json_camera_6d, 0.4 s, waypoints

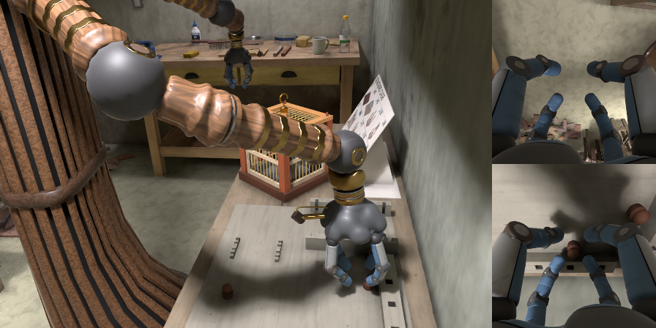R 241 228 912, 20 89 41, 82 -38 43, 50, tips 0 -35 179, 35 0 179, 0 35 179, -35 0 179. L -32 -400 2112, 6 90 44, 62 31 -72, 60, tips 0 40 179, 40 0 179, 0 -40 178, -40 0 178. Camera 673, -7 -90 -44
{"right": {"position": [0.241, 0.228, 0.912], "rotation": [-0.539, -0.244, 0.806, 0.818, -0.382, 0.430], "gripper": 0.050, "thumb": [0.000, -0.035, 0.179], "index": [0.035, 0.000, 0.179], "middle": [0.000, 0.035, 0.179], "ring": [-0.035, 0.000, 0.179]}, "left": {"position": [-0.032, -0.400, 2.112], "rotation": [0.786, -0.315, 0.532, 0.615, 0.315, -0.723], "gripper": 0.060, "thumb": [0.000, 0.040, 0.179], "index": [0.040, 0.000, 0.179], "middle": [0.000, -0.040, 0.178], "ring": [-0.040, 0.000, 0.178]}}

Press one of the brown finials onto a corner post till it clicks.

{"right": {"position": [0.243, 0.245, 0.920], "rotation": [-0.539, -0.243, 0.807, 0.818, -0.382, 0.431], "gripper": 0.050, "thumb": [0.000, -0.035, 0.179], "index": [0.035, 0.000, 0.179], "middle": [0.000, 0.035, 0.179], "ring": [-0.035, 0.000, 0.179]}, "left": {"position": [-0.032, -0.400, 2.112], "rotation": [0.786, -0.315, 0.532, 0.615, 0.315, -0.723], "gripper": 0.060, "thumb": [0.000, 0.040, 0.178], "index": [0.040, 0.000, 0.179], "middle": [0.000, -0.040, 0.178], "ring": [-0.040, 0.000, 0.178]}}
